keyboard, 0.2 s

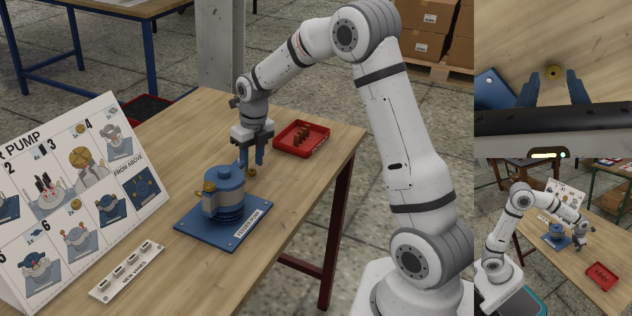R 43 687 1029, 0 100 0, 79 0 61, 39. Camera 725, 0 55 84, 100 0 0

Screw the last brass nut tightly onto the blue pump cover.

> d1 f14
